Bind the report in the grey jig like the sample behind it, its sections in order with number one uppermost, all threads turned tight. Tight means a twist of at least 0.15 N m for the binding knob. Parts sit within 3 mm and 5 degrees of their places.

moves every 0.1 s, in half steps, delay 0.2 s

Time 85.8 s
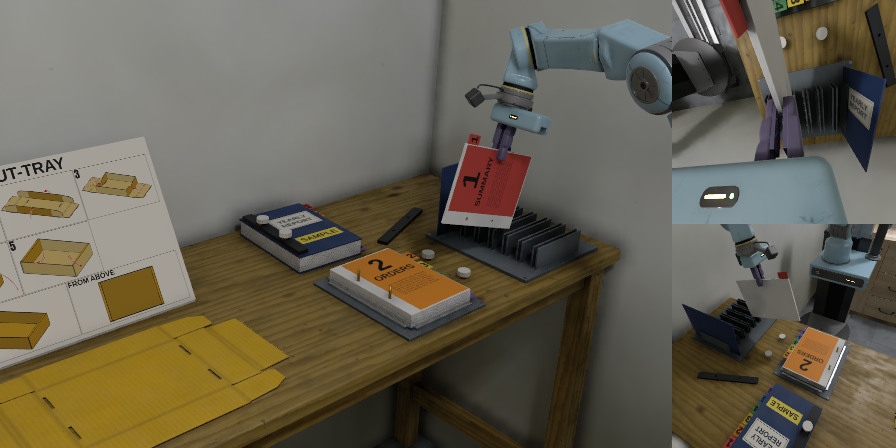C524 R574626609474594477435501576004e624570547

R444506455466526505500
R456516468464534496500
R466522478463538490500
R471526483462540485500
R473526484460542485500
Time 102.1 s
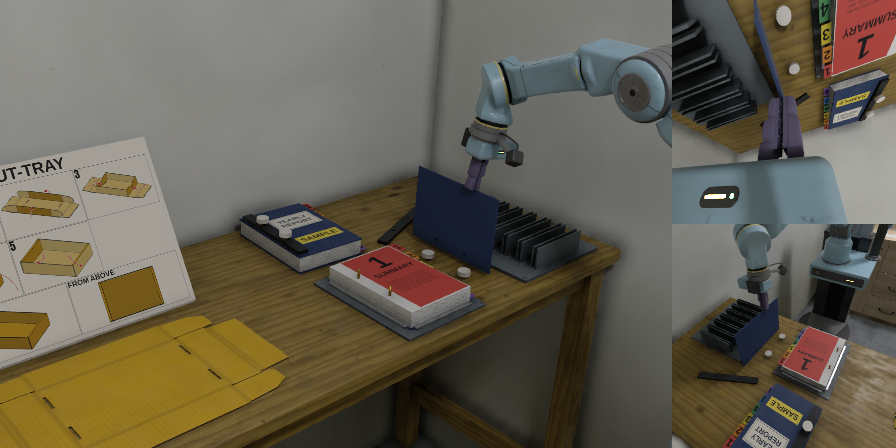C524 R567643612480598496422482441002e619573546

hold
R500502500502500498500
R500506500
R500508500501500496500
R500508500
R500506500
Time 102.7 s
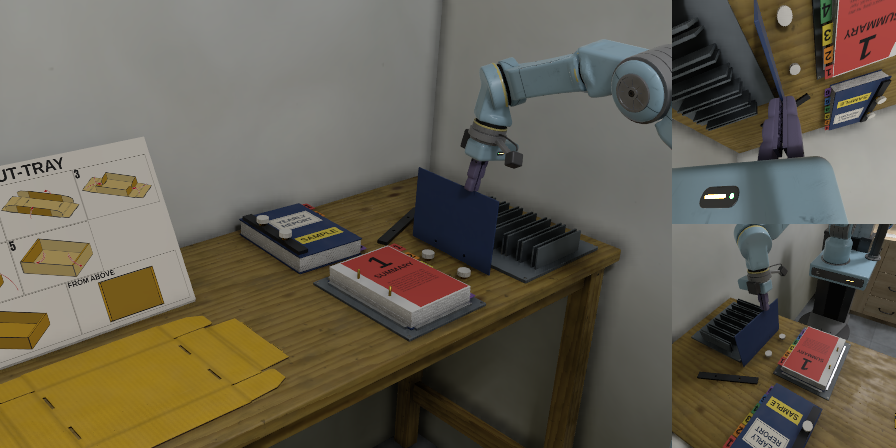C524 R567643612481598497422483440002e618573546

R500504500
R500506500
R500506500
R500506500
R500500500
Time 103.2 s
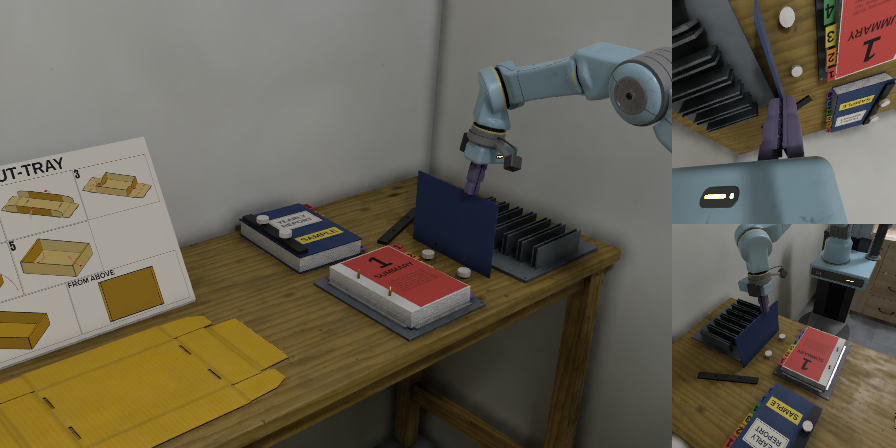C524 R567645612482598497421484440002e617574546

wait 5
R500502500
R498504500
R498506500
R498508500500500500510
R498508500500500500506
hold
hold
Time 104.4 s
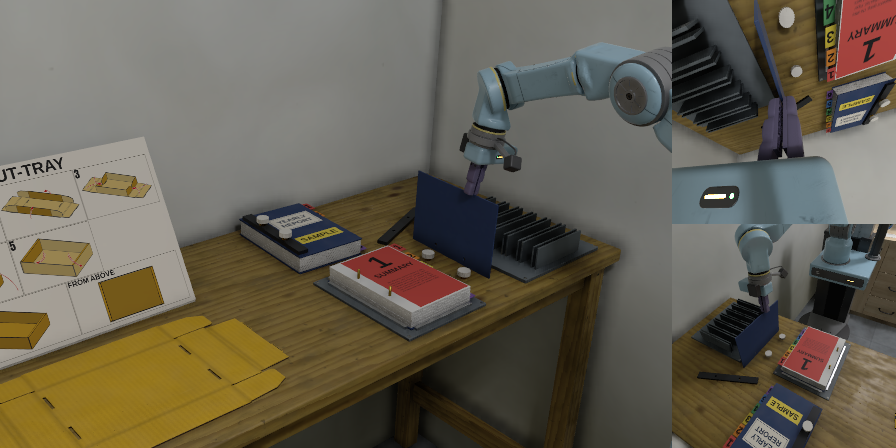C524 R567646612482598497421484440006e617574546

hold
R498502500501500496500
R496504501502500492500
R491510504503500488500
R490514506503500484500
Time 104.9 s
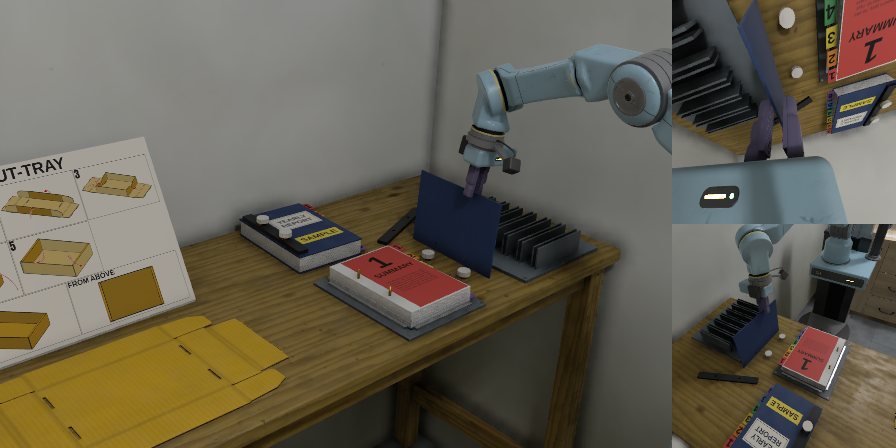C524 R567646612483599497421485440012e617575546

R492514508502500482500
R496514509502500482500
R501510506503500488500
R501504504
hold
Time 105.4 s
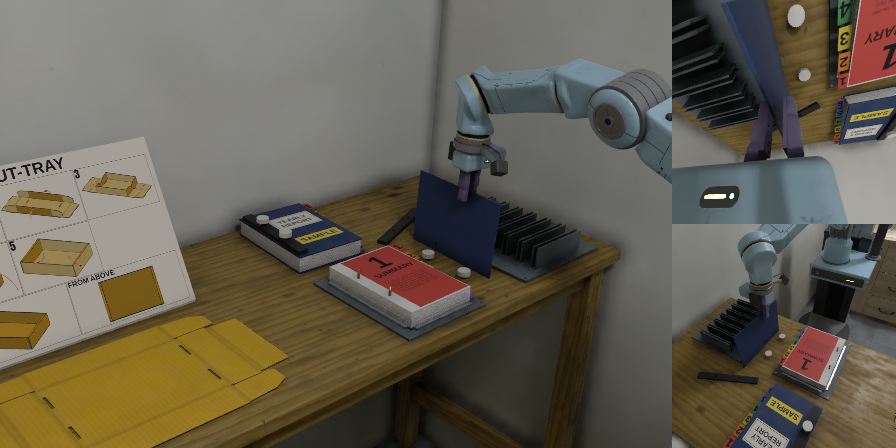C524 R565649613496600499420496440012e611584547

R502502502
R500502500500500500488
hold
R500500500
hold
hold
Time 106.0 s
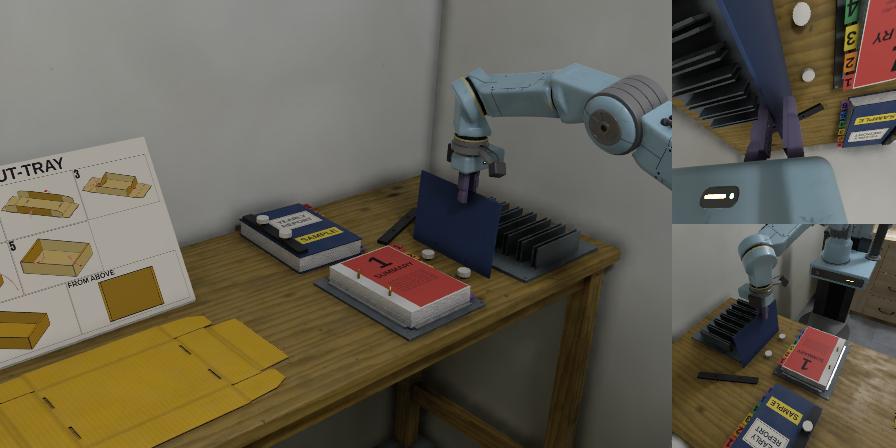C524 R565650614500600500420500440012e610585547

hold
hold
hold
R500498500
R500492500
R500484500
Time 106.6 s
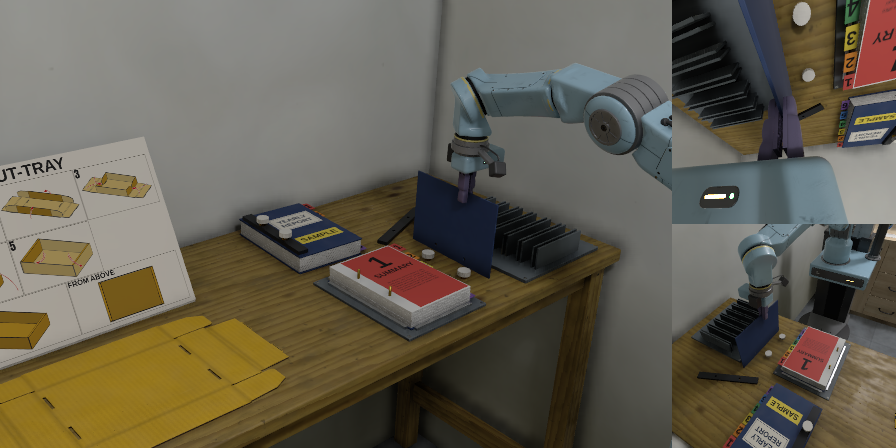C524 R565650614500600500420500440002e610585547

R500470500
R500462500
R500466500
R500478500
R500488500
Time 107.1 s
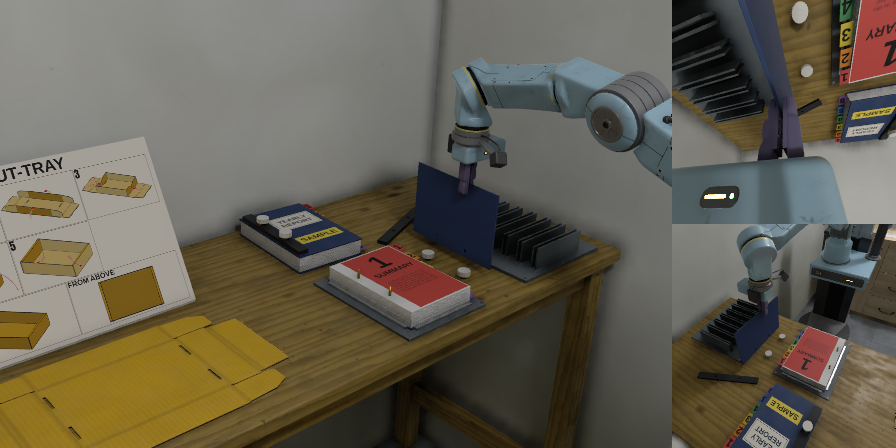C524 R565645614499600500420500440002e611584546

hold
hold
hold
R488492508507506504500
R472484514516516512500
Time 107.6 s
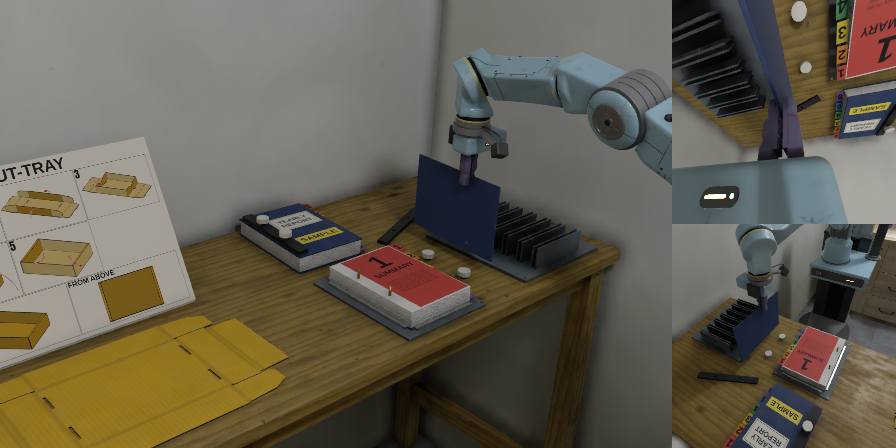C524 R565641614500600500420500440002e611583546

R452474522526526520500
R438472531533532526500
R431478534539536529500
R433488536541538530500
R433494536539538529500
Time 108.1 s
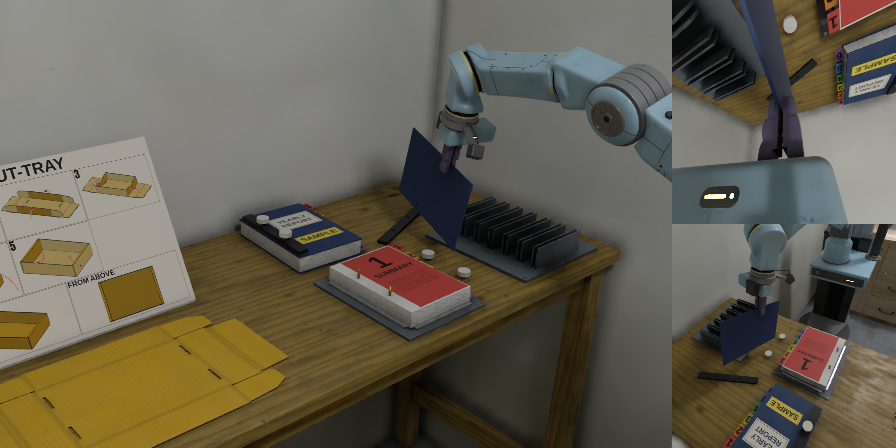C524 R554636620486596523409497458002e609580543

R432500538539538529500
R437512535539536529500
R444524531535532526500
R458534521525522518500
R477540511514512509500
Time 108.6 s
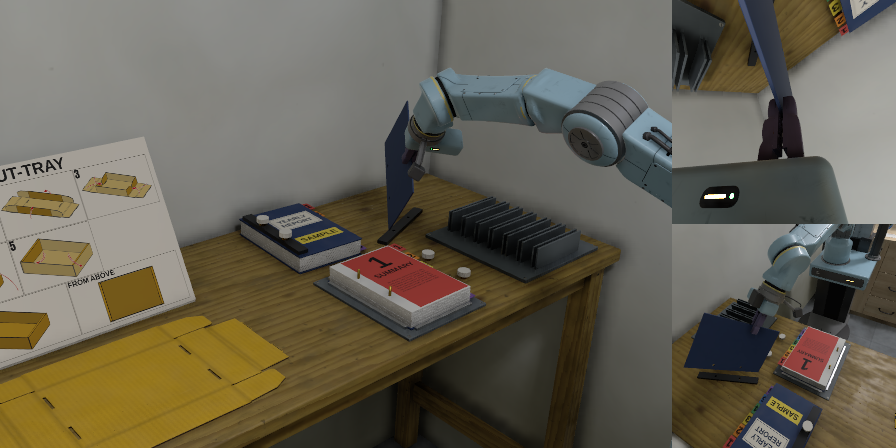C524 R538636629478579558403483485002e599585535

R500534498507508506500
R513526489502508502500
R523510480500506500500
R530504478498506498500
R533498481496502499500
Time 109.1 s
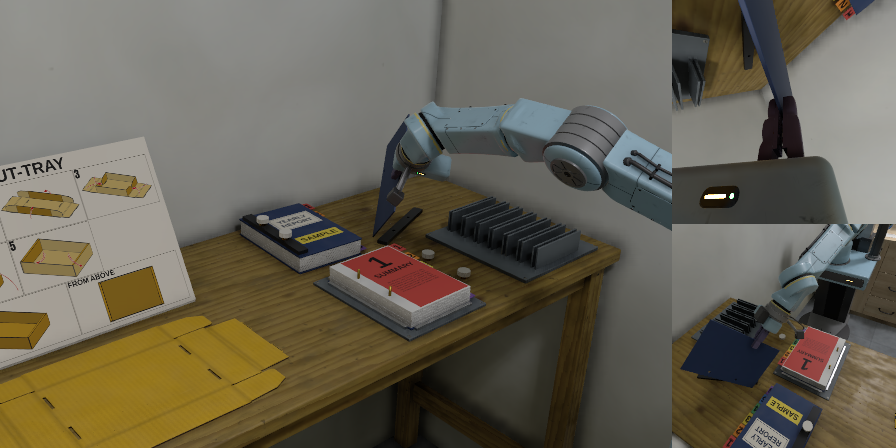C524 R534645630479568570403475496002e592593530

R534500485492498498500
R539498492490492500500
R536498496488486499500
R537498500488482499500
R538498502488478497500
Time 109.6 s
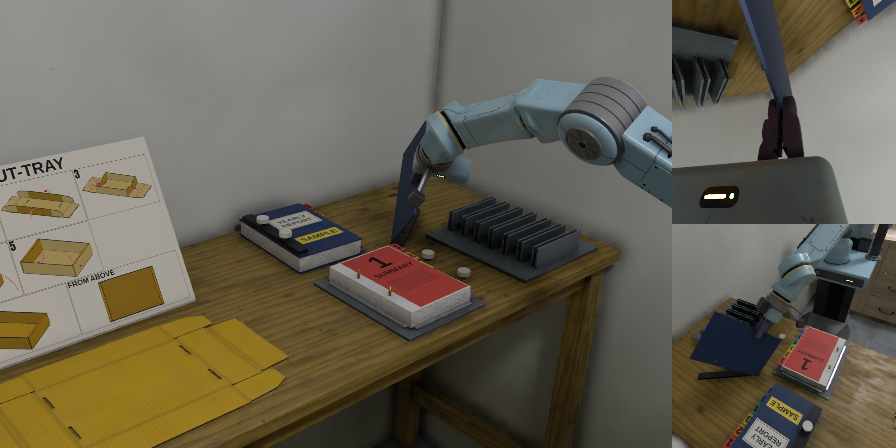C524 R543645626478573565403475495002e595582527

R540498505488472497500
R540494505488470497500
R532482503492474498500
R520468502494482499500
R508466500
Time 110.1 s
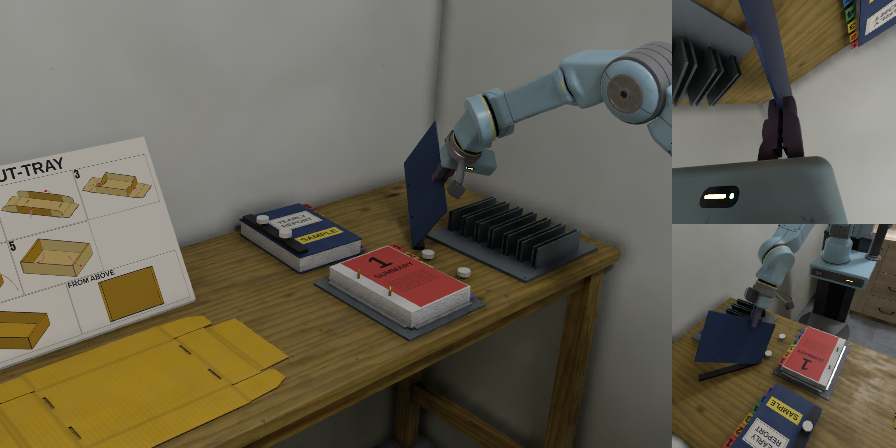C524 R554644627466580550406476475002e612571538

R502472500500498500500
R498484500
hold
hold
hold
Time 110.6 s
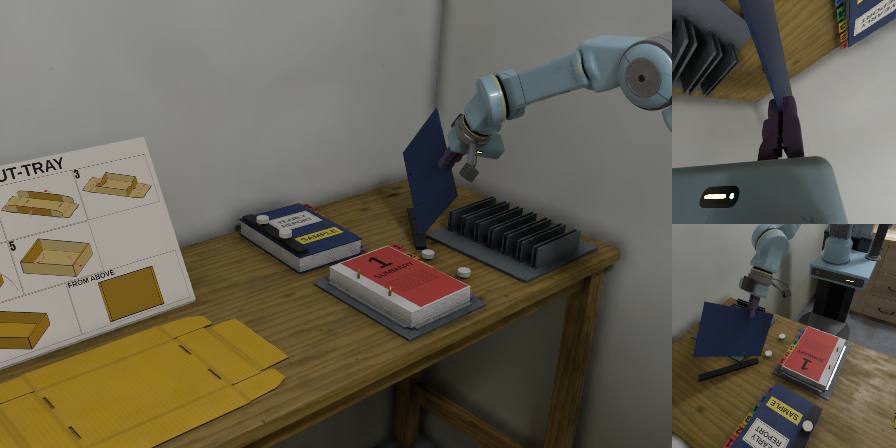C524 R555637627464581547408476470002e618567540

R499494496495506503500
R496488491487514505500
R493476486477524511500
R490470481468534515500
R489462477463542518500
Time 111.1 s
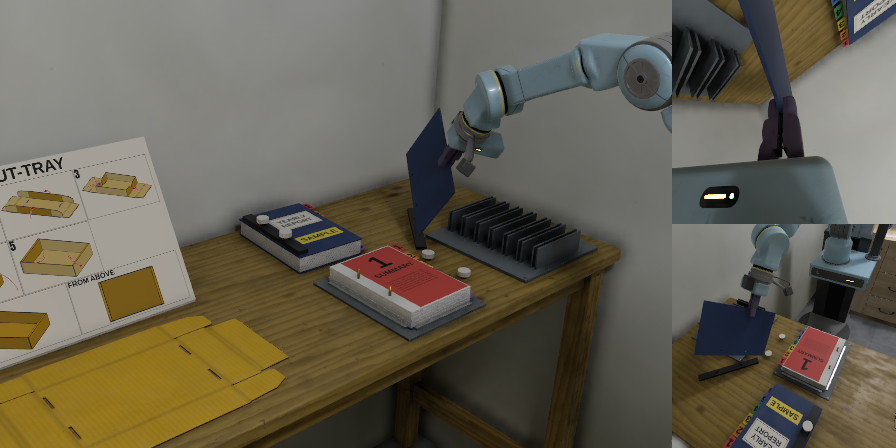C524 R555636626465583544406471479002e617566539

R485462474461544520500
R485464474459544520500
R487472475459542518500
R487480475460544516500
R487486475458544513500
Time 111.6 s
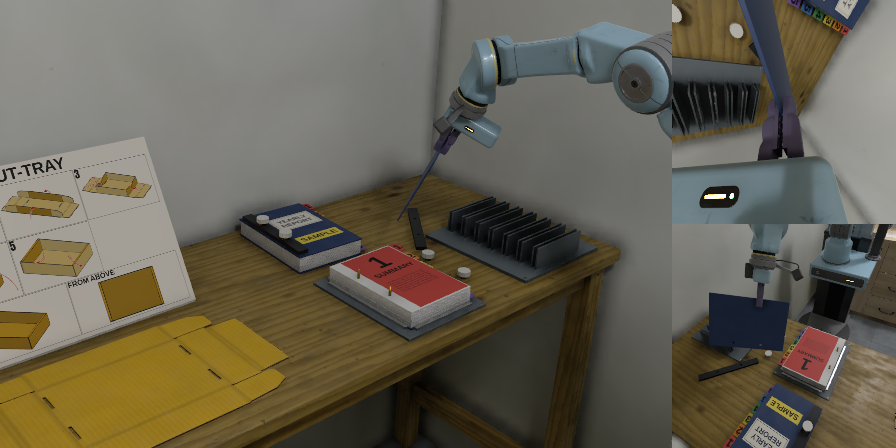C524 R552627620464589529413457524002e615567538

R485496474456544513500
R487504477457544511500
R487506477457542509500
R485506474457542509500
R485506474455542508500
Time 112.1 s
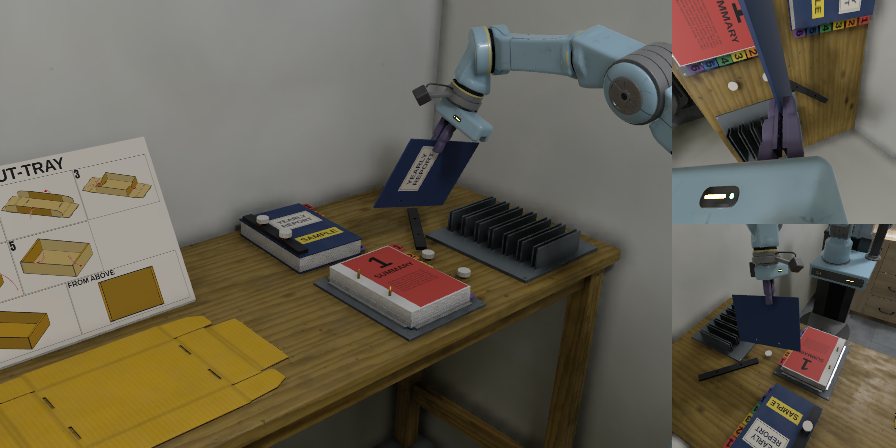C524 R548624612460592506442470576002e613572541

R485506474456542506500
R485506474454540504500
R484504472452540502500
R486506472451540499500
R485508474451538499500
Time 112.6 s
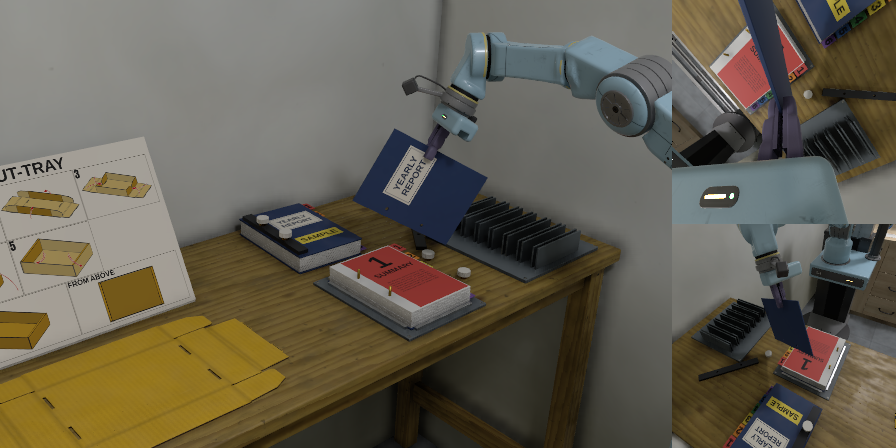C524 R544626605453587484479507598002e613577544

R485516474451536499500
R485524474449536497500
R485534474448536495500
R483542474448532493500
R483548474446530492500
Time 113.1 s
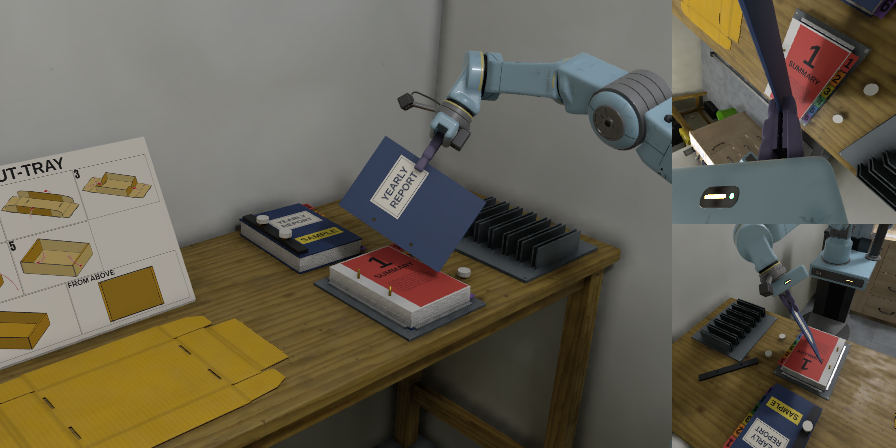C524 R539630597446576464514551585002e612583547

R483552474446530492500
R487552477450528493500
R488548479457524492500
R492540488475514494500
R497530495490506498500
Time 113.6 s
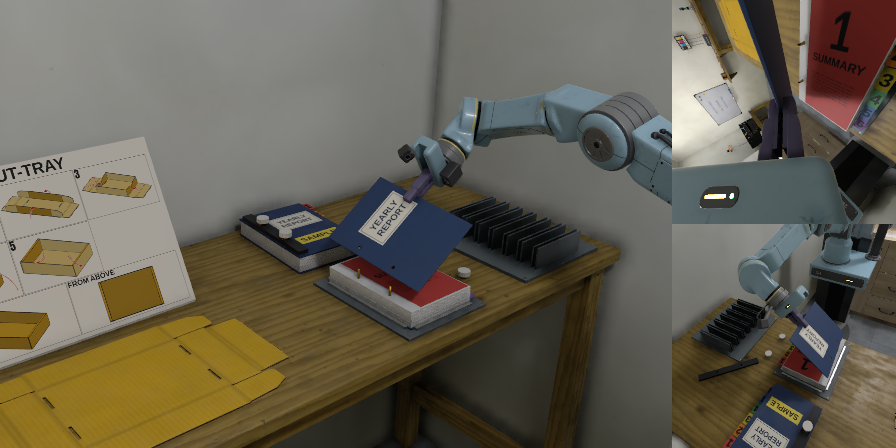C524 R536642591439560448537580548002e610593550

R498516498
hold
R500500500
hold
hold
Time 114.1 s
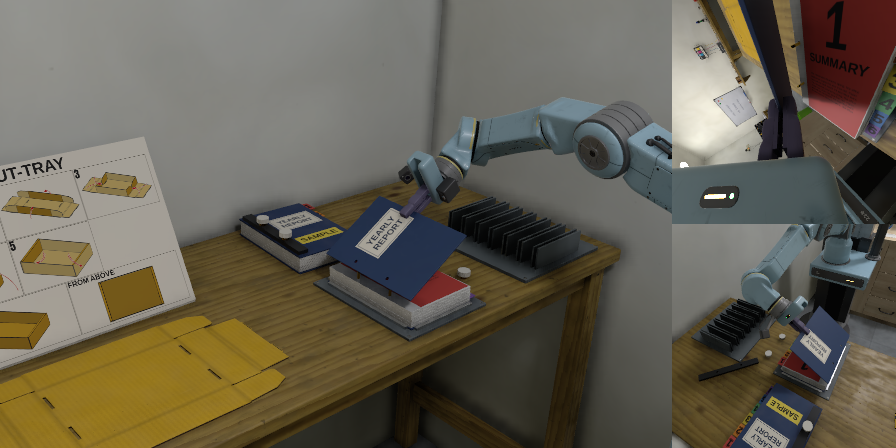C524 R535649589436555446542584535002e609596551

R500504500
R502508500
R503514503498498500500
R503516503
R503516505
R505510503
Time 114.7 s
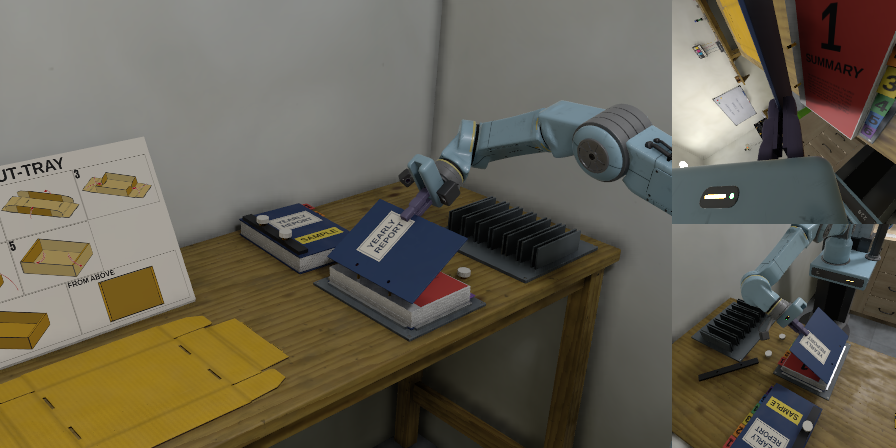C524 R535651590437555445542584535002e609598552

R505508503
R503506503
hold
R502502502
hold
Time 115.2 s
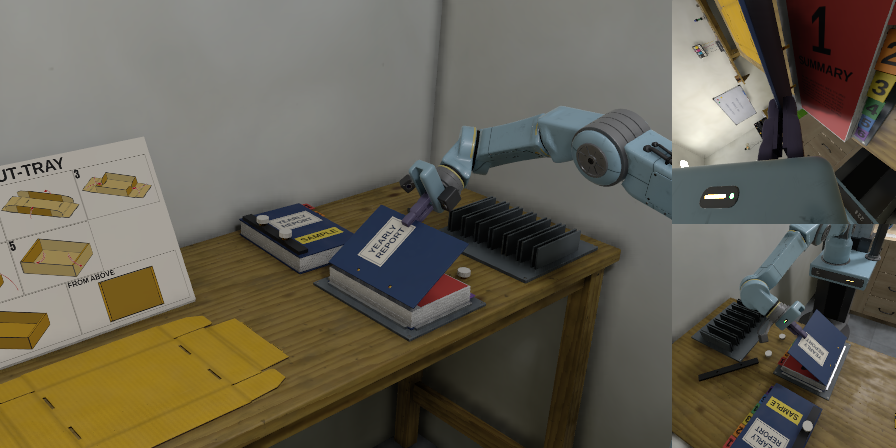C524 R536654590437554444541584535002e609600553

hold
R502500500502500500505
R502500500502500500511
hold
R500500500502502498512
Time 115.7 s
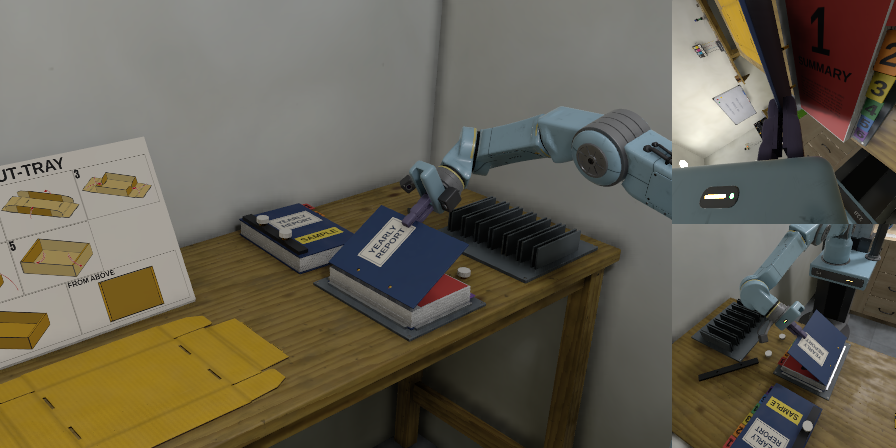C524 R536654590437554445541584535006e609600553

R502506500505502495500
R503510503508500492500
R507518506511500488500
R510522508514500485504
R510522508514500483500
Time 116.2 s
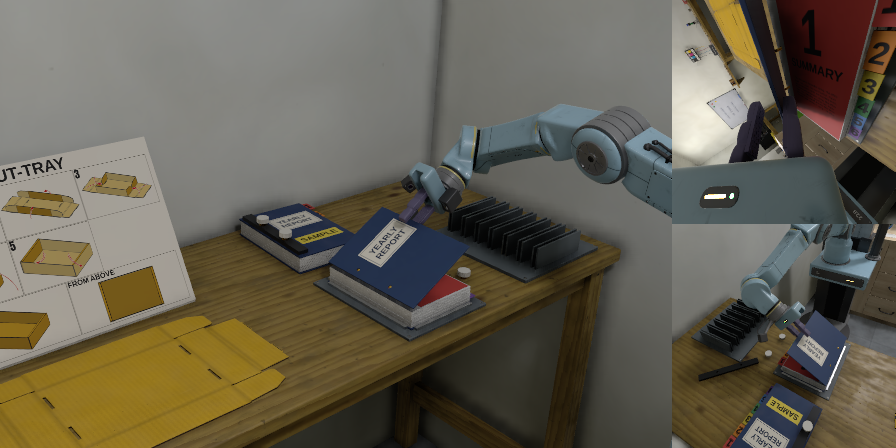C524 R537655591438558447544581538023e609599552

R508522508514500485500
R509524506511500486500
R507524506511500486505
R505524505514500485500
R505524505516500481504
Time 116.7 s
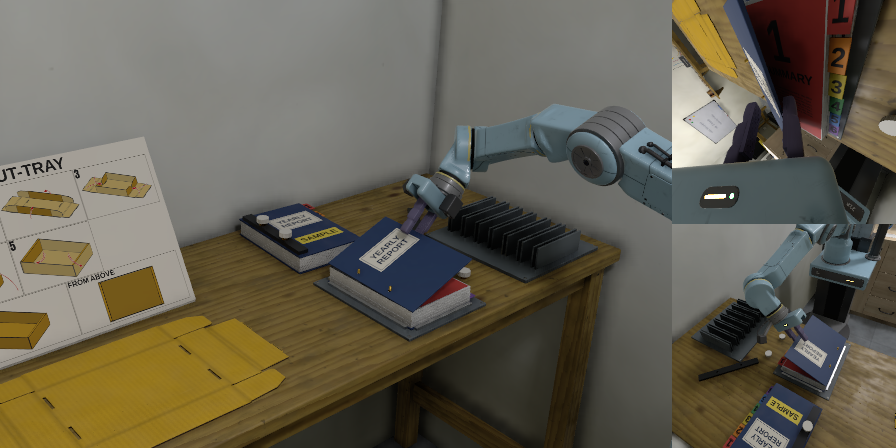C524 R539662593448572455555569547027e606598549

R505524503514500483500
R505524503514500485500
R505524505511500488500
R505520505506500493500
R507516506503500497500
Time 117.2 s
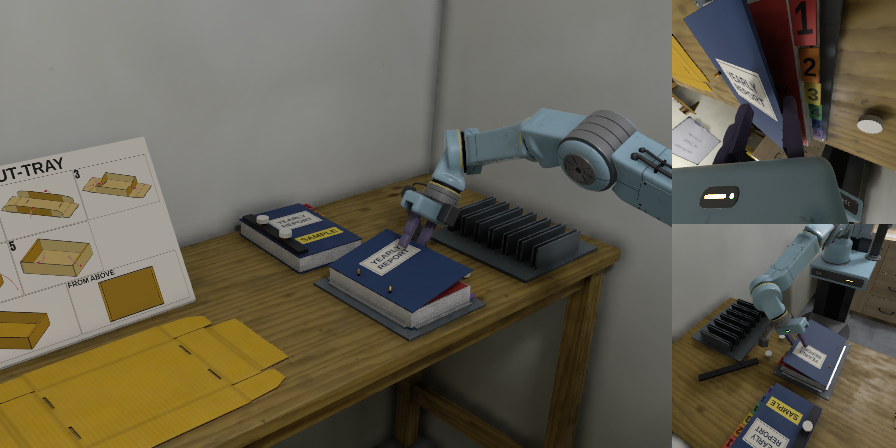C524 R541669594461586466565552556036e602599545

R510508508
R512496511503500497500
R513484513505500495500
R513462515510504490500
R513450525520508486503
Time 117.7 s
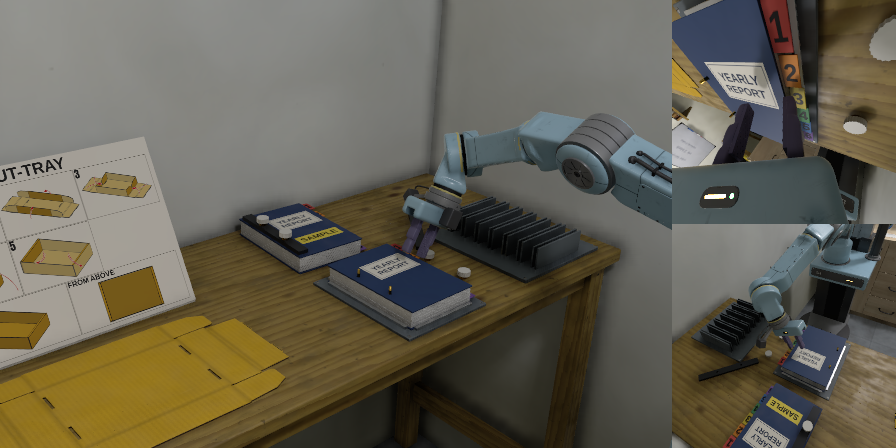C524 R543671597464588469567547558036e601600545

R511462550532518487500
R513486572540528486500
R513498589546534488500
R514504593547536490500
R516508592547536490500
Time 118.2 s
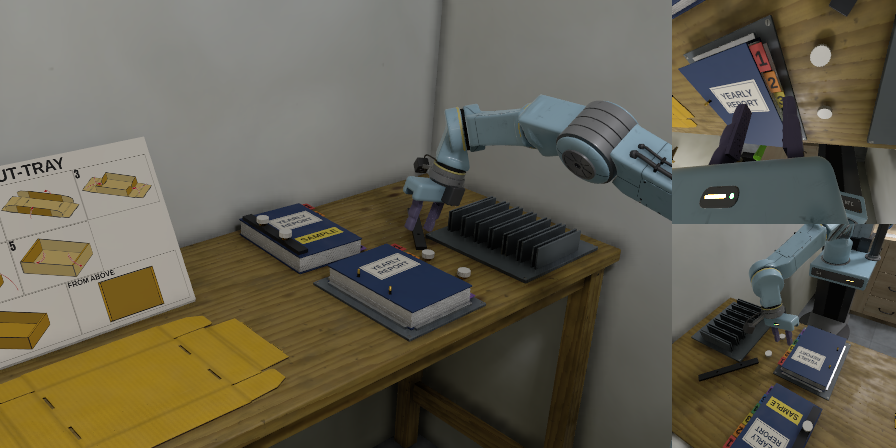C524 R547663610473596499580523555039e599594541

R516516585543532491500
R510534566530520494500
R507552551517510498500
R505552534
R502538519502502500500
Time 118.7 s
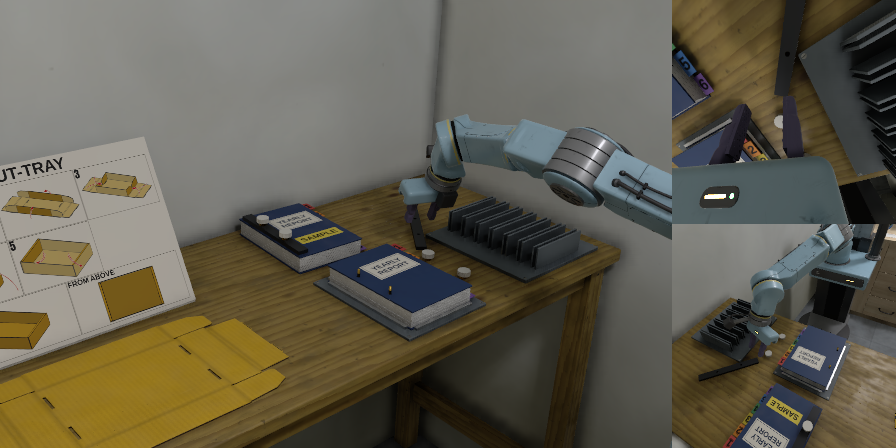C524 R550666630484592537593502537039e595604540

R502518509
hold
hold
hold
R498508500
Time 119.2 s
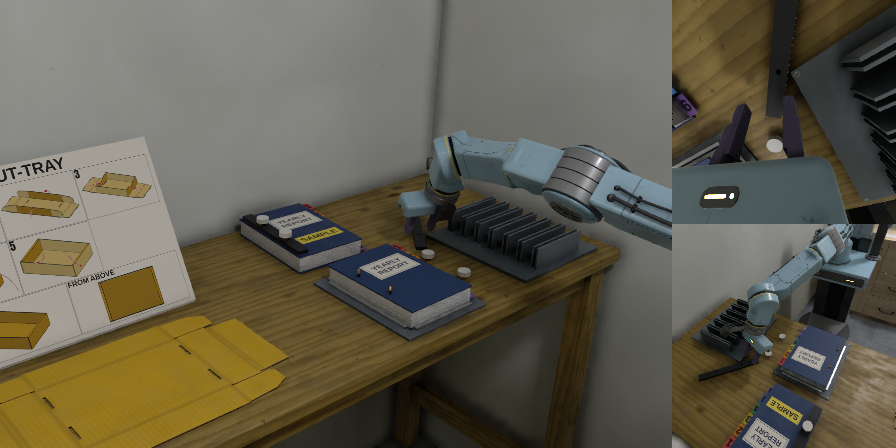C524 R551674635485591540594500535039e597612544

R500516500
R500526500
R500532502
R496526499
R492514498500500500461
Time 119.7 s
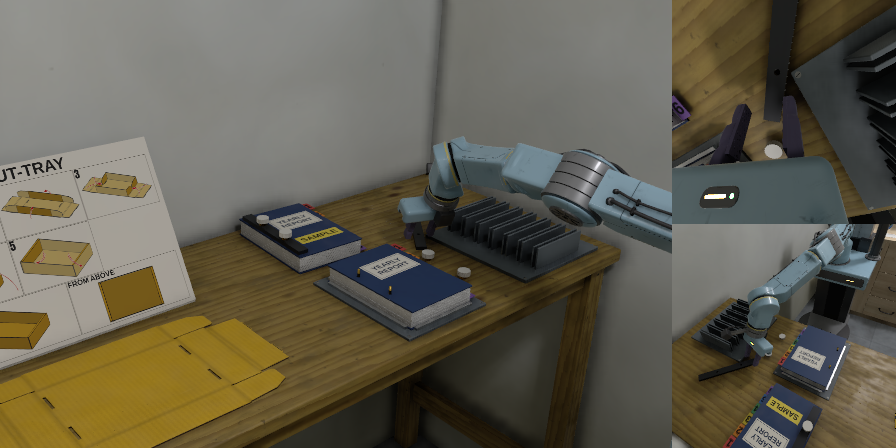C524 R551677635485591540594500535039e597614544

hold
hold
hold
hold
hold
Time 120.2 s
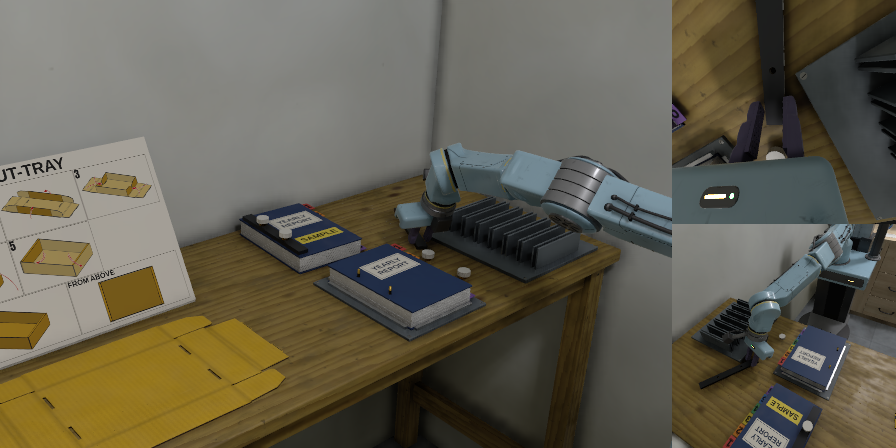C524 R550680635485590540594500535022e597617545

R502504500
R502494500
R502478500
R500450498
R497430493
R493430476500496500500
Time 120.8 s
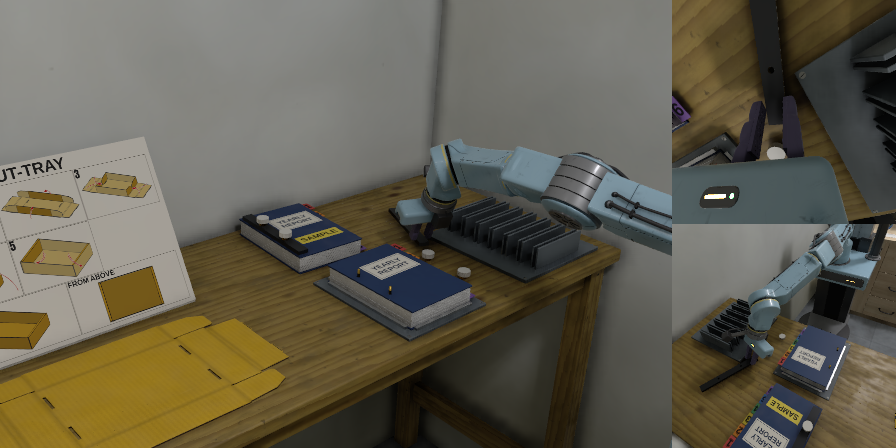C524 R550677635485591539594500535021e597616545

R488444452500492500500
R481466422500488500500e461428419
R477486401500486498500e459430407
R474496388500484498500e466432404
R473498383500484500500
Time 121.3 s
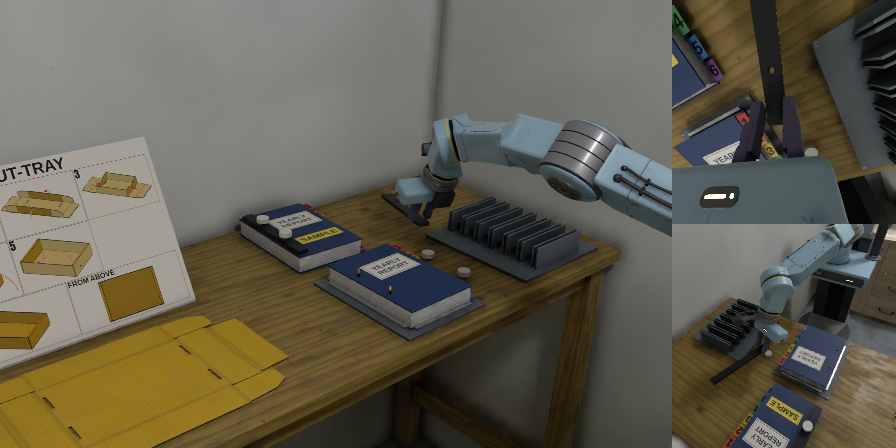C524 R547663622482591538591500541021e592599533

R473502383500484500500
R473502383500482500500
R473500381498482500500
R473500383498484500500
R475502392500486500500
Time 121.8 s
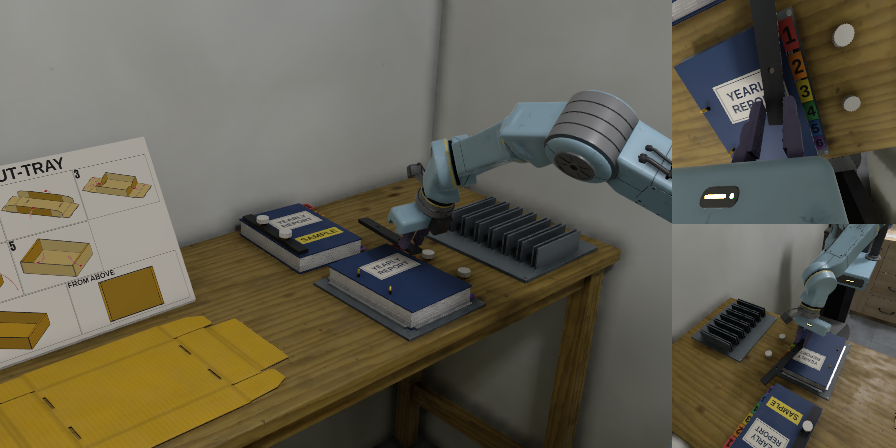C524 R539663590476590536583500556021e586582509

R477502401500488500500
R480502414500490500500
R483506429
R488506444500498500500
R491506457
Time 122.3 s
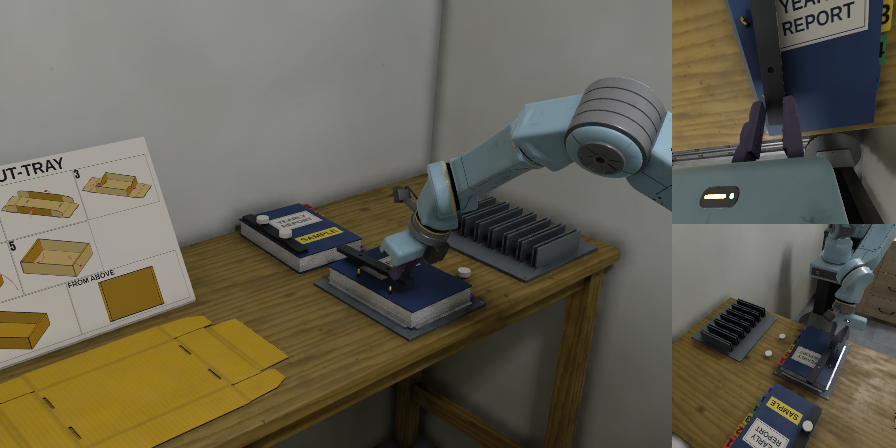C524 R533663563472590532576500565021e586573490

R494504472
R496504483
hold
hold
hold
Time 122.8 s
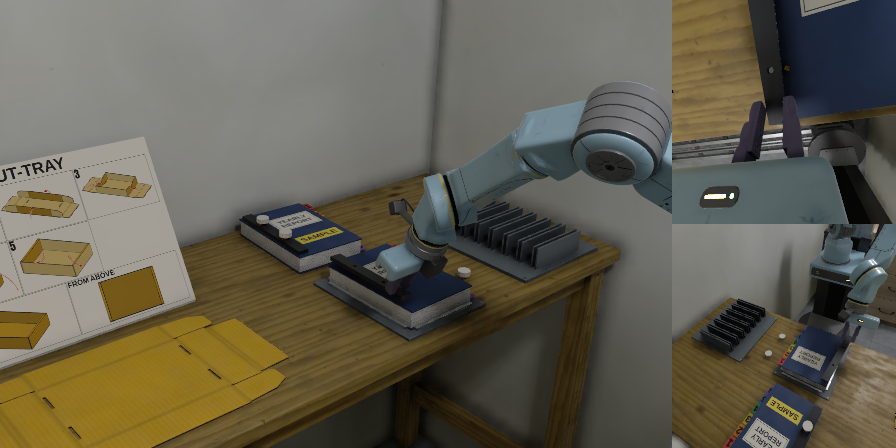C524 R531664554472590533576500565021e586572483

R500498500
R502498502500498500500
R503498503
R507498506500496500500
R509498506500494500500
R510498508502494500500
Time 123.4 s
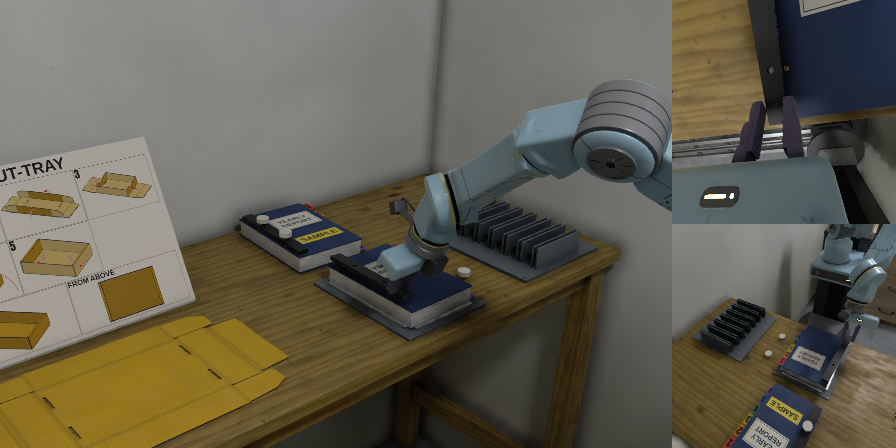C524 R532664555472590532575500566021e586572483

R508500508502494502500
R509500506502494502500
R507500508500496500500
R503500503500496500500
hold
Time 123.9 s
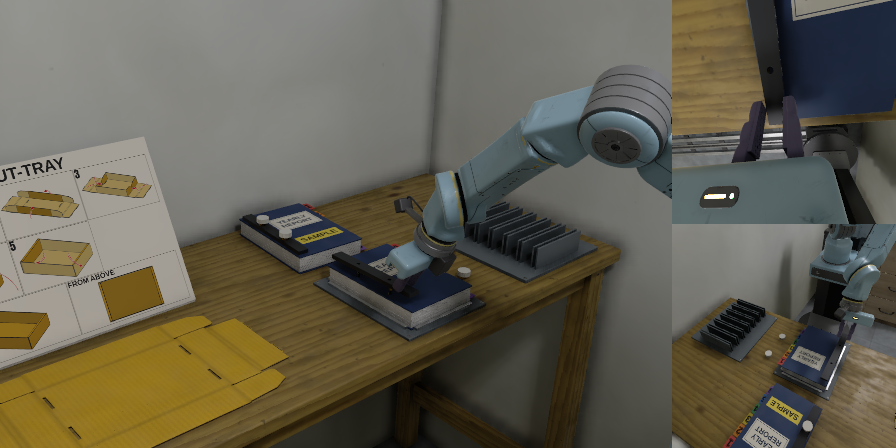C524 R534664557469590531571500570021e588569487

hold
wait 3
R502500502
R502502502
R500504500502502500500
R500508500
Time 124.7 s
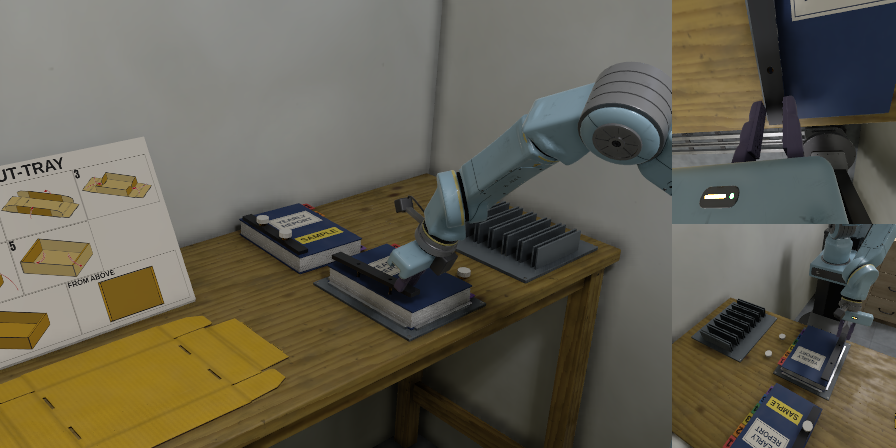C524 R535664557469590531570500571021e589568489

R500510500
R502510502500500502500
R500512500
R500514498502500502500
R500514498
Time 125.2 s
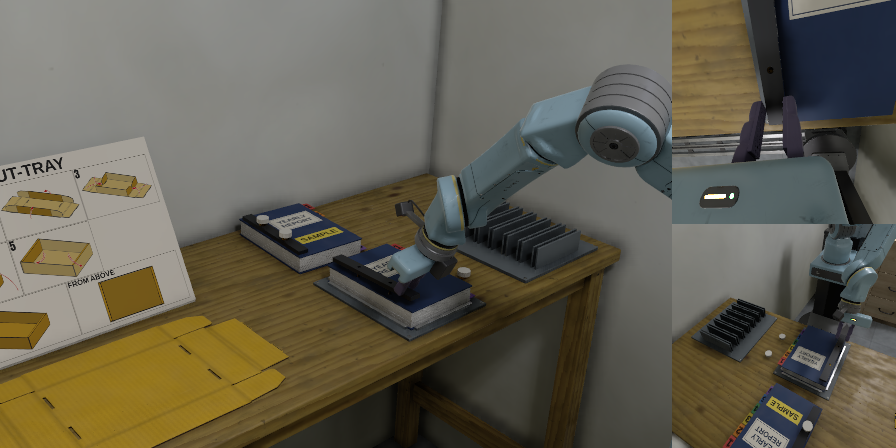C524 R535666557469590532571500571021e588569489

R500510500502500500500
hold
hold
hold
hold
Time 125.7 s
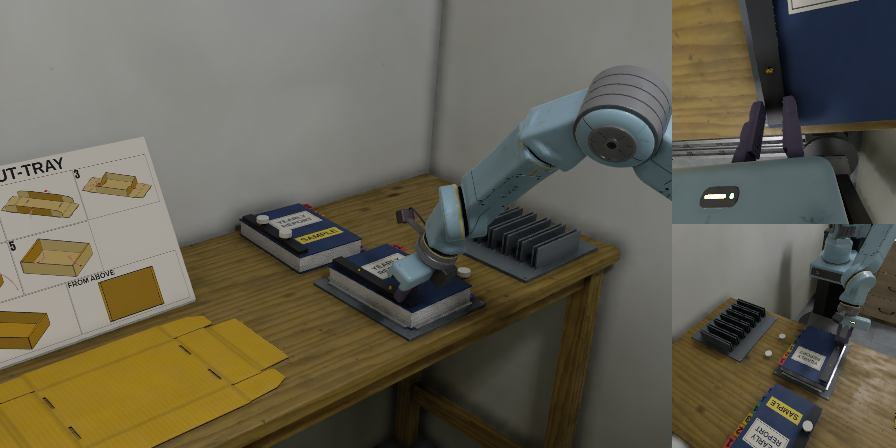C524 R535669557468589533571499570021e588570491

R500502500
R500504500
R500504500500500500510
R502502502500500500505
R503498503500500500512
R503476503
R503456503500494500506
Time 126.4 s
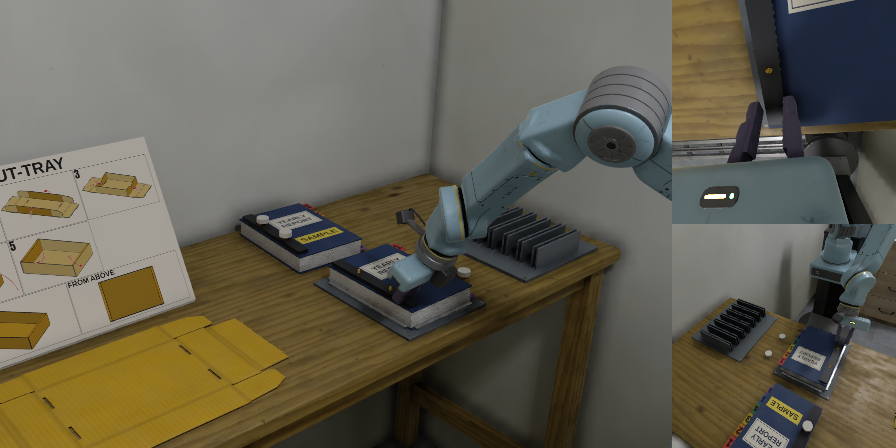C524 R535670558468589533571500570026e588570491

R508456512499474496500
R514470521498450489500
R518484531499430485500
R521496533498416483500
R524502538496410483500
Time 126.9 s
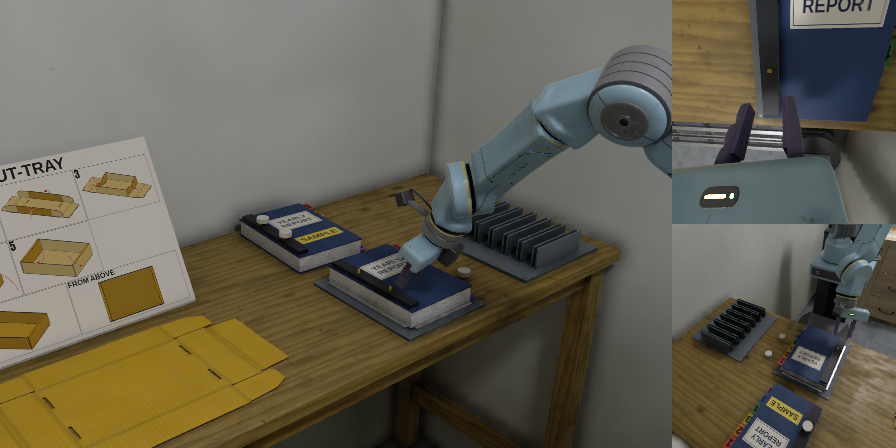C524 R537661560466590526556498583035e594563497

R525504536498410483503
R527504537500410484500
R528504539502410482500
R528502541505412485500
R528504541509412488500
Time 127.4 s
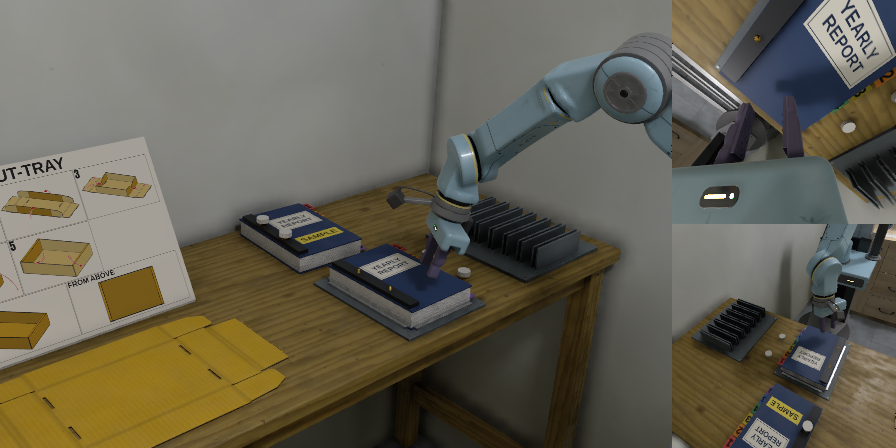C524 R543661568470595499485496599035e602565520

R527504543513412489500
R525502543516410491500
R525502543518410492500
R525504544516414491500
R525512544514424493500
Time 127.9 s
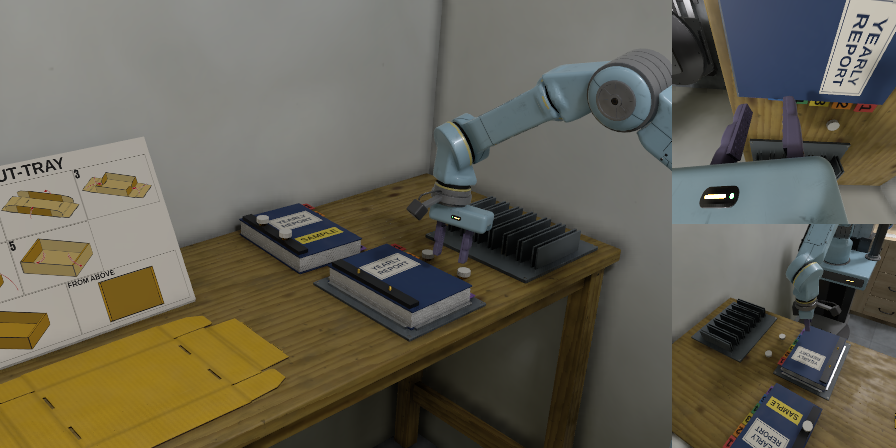C524 R551662581490599490412496546038e606572533

R523524542512436494500
R522540540509460496500
R519552535504482499500
R515546526
R509530516
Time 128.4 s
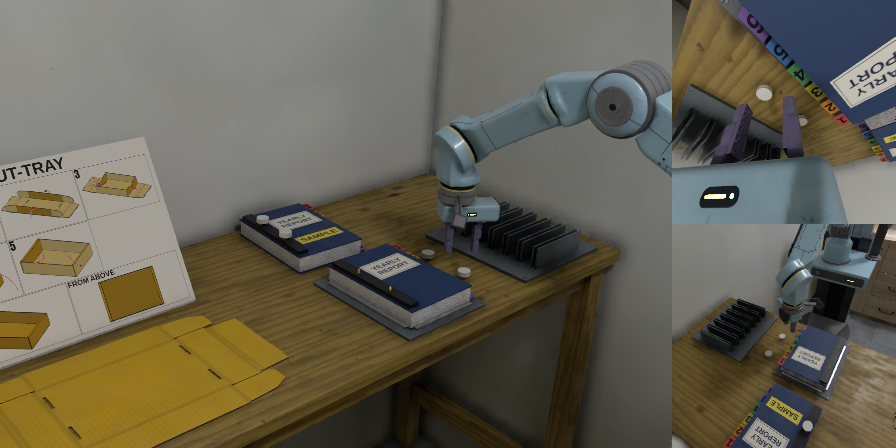C524 R557666592500600499401499486038e608578540

R503514507
hold
hold
hold
R502506500
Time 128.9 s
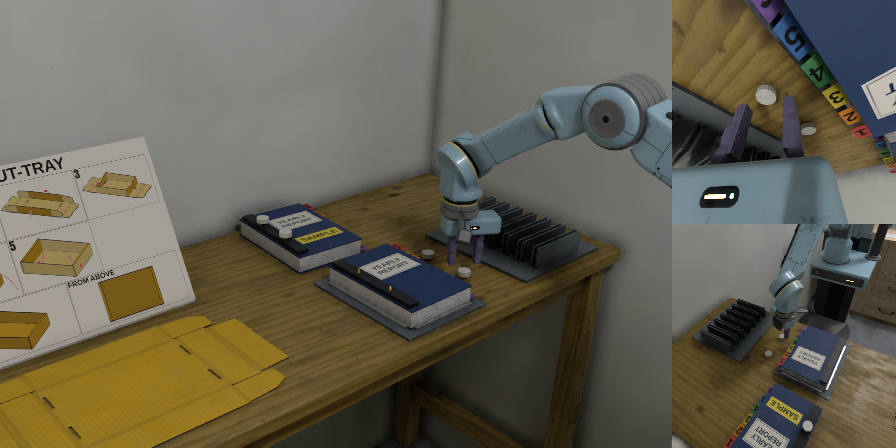C524 R560675597500600500402500482038e608583544

R502514500
R503526503
R505532503
R509524504
R510514502500500500462
hold
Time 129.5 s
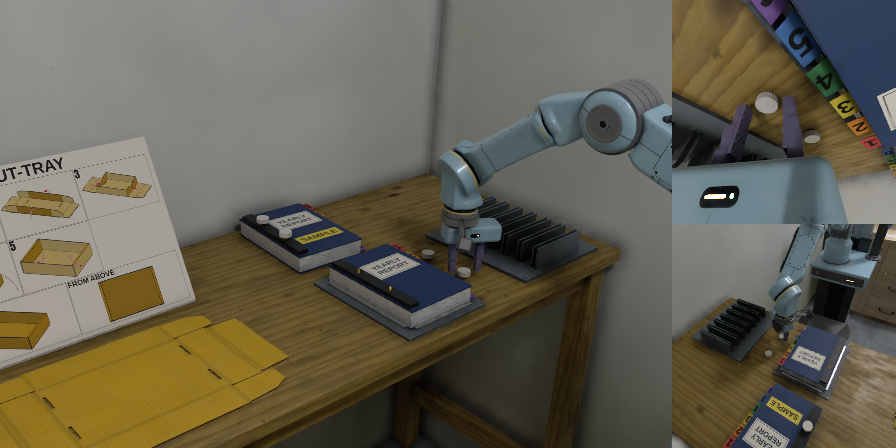C524 R561679597500600500402500482038e607586545

R502502500
hold
hold
hold
R500498500
